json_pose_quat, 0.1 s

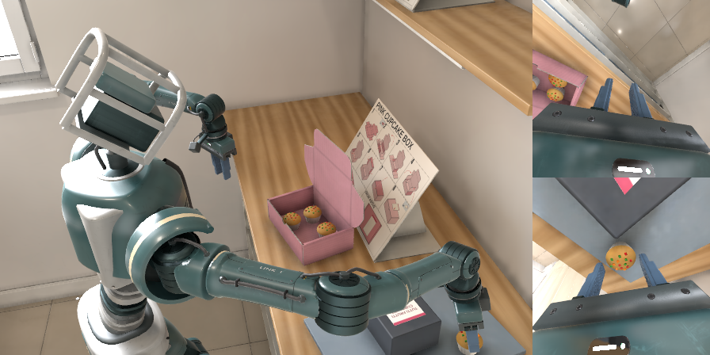R 552 -501 62, 18 -15 -97, 61 79 0, 62. L 354 240 156, 5 1 -100, -17 99 0, 30. Base. Camera -154 -966 984, 40 74 -55, 86 -51 -7
{"right": {"position": [0.552, -0.501, 0.062], "rotation": [0.111, 0.322, 0.940, -0.040], "gripper": 0.062}, "left": {"position": [0.354, 0.240, 0.156], "rotation": [0.024, -0.085, 0.996, 0.001], "gripper": 0.030}, "base": [0.000, 0.000, 0.000]}

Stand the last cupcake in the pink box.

{"right": {"position": [0.552, -0.500, 0.041], "gripper": 0.059}}
